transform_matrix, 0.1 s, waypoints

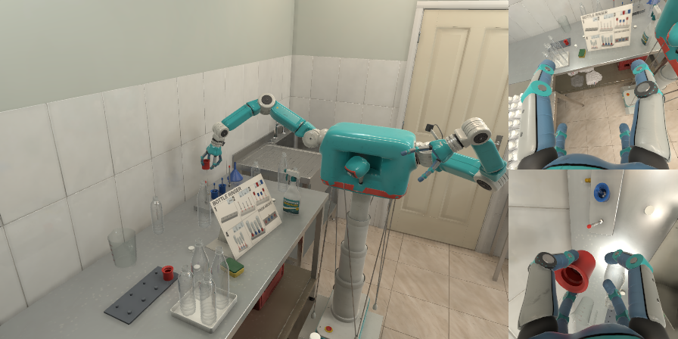R 252 -784 311, 5 -31 -95, 66 72 -21, 53, tips 0 -36 123, 31 0 122, 0 30 122, -38 0 123. L 456 227 577, 7 -74 -67, -86 -39 34, 126, tips 0 73 123, 73 0 123, 0 -73 123, -73 0 123. Base. Camera 1761 237 1041, -83 -41 -39, -45 89 1
right matrix: -0.750 0.660 0.047 0.252 0.616 0.722 -0.315 -0.784 -0.241 -0.207 -0.948 0.311; gripper: 0.053; thumb: 0.000 -0.036 0.123; index: 0.031 0.000 0.122; middle: 0.000 0.030 0.122; ring: -0.038 0.000 0.123
left matrix: 0.513 -0.855 0.073 0.456 -0.545 -0.390 -0.742 0.227 0.663 0.341 -0.666 0.577; gripper: 0.126; thumb: 0.000 0.073 0.123; index: 0.073 0.000 0.123; middle: 0.000 -0.073 0.123; ring: -0.073 0.000 0.123
base: 0.000 0.000 0.000

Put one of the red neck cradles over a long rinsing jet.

right matrix: -0.706 0.708 0.026 0.217 0.666 0.675 -0.317 -0.815 -0.242 -0.206 -0.948 0.255; gripper: 0.045; thumb: 0.000 -0.031 0.122; index: 0.030 0.000 0.122; ring: -0.029 0.001 0.122
base: -0.001 0.000 -0.001
